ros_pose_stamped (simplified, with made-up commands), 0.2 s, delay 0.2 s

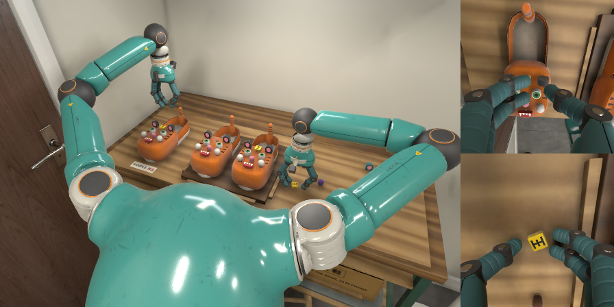R 412 -197 28, 0 0 -100, 20 98 0, 34, tips 0 -28 145, 12 26 146, -12 22 146. L 566 283 187, 0 1 -100, -19 -98 -1, 16, tips 0 17 146, 12 -16 147, -12 -16 146. Base. Camera -271 -163 678, 76 20 -62, 23 -97 -3
right_pose: {position: {x: 0.4121, y: -0.1972, z: 0.0283}, orientation: {x: 0.098, y: 0.995, z: -0.002, w: 0.001}}
right_gripper: {position: 0.0344}
right_thumb: {thumb_x: 0.0000, thumb_y: -0.0275, thumb_z: 0.1453}
right_index: {index_x: 0.0115, index_y: 0.0260, index_z: 0.1461}
right_middle: {middle_x: -0.0115, middle_y: 0.0219, middle_z: 0.1461}
left_pose: {position: {x: 0.5661, y: 0.2834, z: 0.1871}, orientation: {x: -0.996, y: 0.094, z: 0.001, w: 0.003}}
left_gripper: {position: 0.0156}
left_thumb: {thumb_x: 0.0000, thumb_y: 0.0170, thumb_z: 0.1456}
left_index: {index_x: 0.0115, index_y: -0.0158, index_z: 0.1467}
left_middle: {middle_x: -0.0115, middle_y: -0.0157, middle_z: 0.1461}
base: {forward: 0.0000, left: 0.0000, turn_left: 0.000}

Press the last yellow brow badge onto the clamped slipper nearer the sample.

right_pose: {position: {x: 0.4117, y: -0.1968, z: 0.0276}, orientation: {x: 0.081, y: 0.997, z: -0.001, w: 0.001}}
right_gripper: {position: 0.0147}
right_thumb: {thumb_x: 0.0000, thumb_y: -0.0194, thumb_z: 0.1443}
right_index: {index_x: 0.0115, index_y: 0.0194, index_z: 0.1458}
right_middle: {middle_x: -0.0115, middle_y: 0.0189, middle_z: 0.1459}
left_pose: {position: {x: 0.5662, y: 0.2834, z: 0.1871}, orientation: {x: -0.996, y: 0.094, z: 0.001, w: 0.003}}
left_gripper: {position: 0.0158}
left_thumb: {thumb_x: 0.0000, thumb_y: 0.0166, thumb_z: 0.1456}
left_index: {index_x: 0.0115, index_y: -0.0157, index_z: 0.1467}
left_middle: {middle_x: -0.0115, middle_y: -0.0158, middle_z: 0.1461}
base: {forward: 0.0000, left: -0.0001, turn_left: 0.000}
